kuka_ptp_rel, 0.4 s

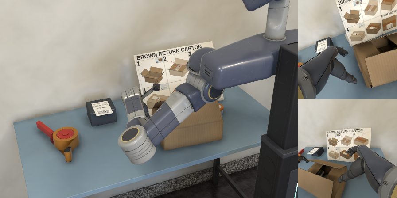R joints 89 41 -104 137 34 -54 65, 395 -74 239, 18 71 -68, 98 -12 14, 92, tips 15 -7 125, 24 101 125, 7 100 125, -10 41 66, -22 39 60. L joints 100 67 -103 111 78 -46 13, 409 287 124, -2 -39 -92, -100 4 0, 92, tips 15 7 125, 24 -100 125, 7 -100 126, -10 -40 66, -22 -39 59. Torso joints 570. Base. Camera -915 816 1053, 80 -33 -51, -39 -92 -2

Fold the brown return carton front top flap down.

R: PTP_REL {A1 -0.01, A2 0.01, A3 -0.01, A4 -0.18, A5 0.07, A6 0.13, A7 -0.08}
R: GRIP(91.8)
L: PTP_REL {A1 4.22, A2 -3.54, A3 -14.66, A4 -2.05, A5 -12.45, A6 14.35, A7 11.62}
L: GRIP(91.9)
